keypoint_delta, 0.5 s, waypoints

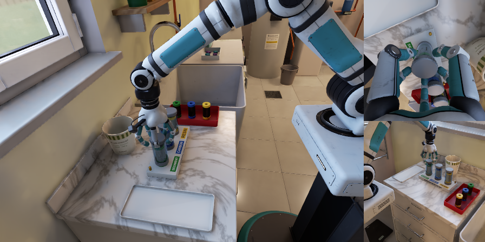R -129 495 575, 1 100 0, -9 0 100, 65, tips 0 -40 147, 39 -12 147, 23 33 146, -24 33 147, -38 -12 146. Base. Camera 650, -5 59 81, 100 8 0

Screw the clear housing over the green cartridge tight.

R501500500571500546425499455t500500500i500500500m500500501r500500500l499500500 B500500500
